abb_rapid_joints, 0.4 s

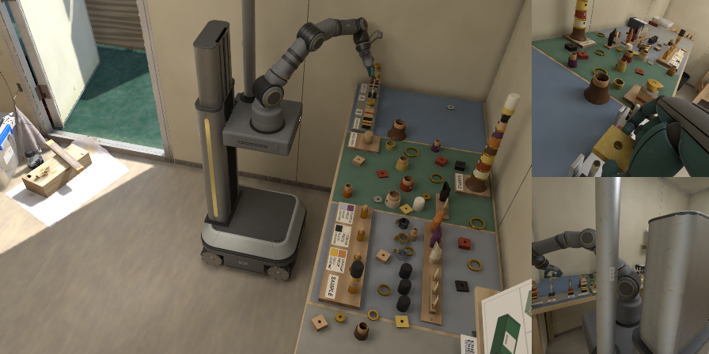R joints -41 38 19 72 -49 89 158, 455 308 148, 41 11 -91, 12 -99 -6, 20, tips 14 17 91, 14 61 92, 5 37 54. Torso joints 462. Base. Camera 447 -1571 1318, -17 69 -70, 97 25 1
MoveAbsJ [-40.6,38.2,19.1,72.0,-49.3,89.2,158.0], vmax, fine, tool0;
g_MoveTo 20.1;
Set_thumb [13.6,16.6,90.5];
Set_index [13.7,61.2,91.6];
Set_middle [5.5,37.4,54.5];
Set_torso [461.5];
Set_base [0.0,0.0,0.0];

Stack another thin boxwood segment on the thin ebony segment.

MoveAbsJ [-42.9,43.3,18.3,64.7,-50.4,91.5,157.6], vmax, fine, tool0;
g_MoveTo 5.1;
Set_thumb [13.6,19.1,89.6];
Set_index [14.8,57.0,90.5];
Set_middle [5.5,37.4,54.0];
Set_base [0.0,0.1,0.0];
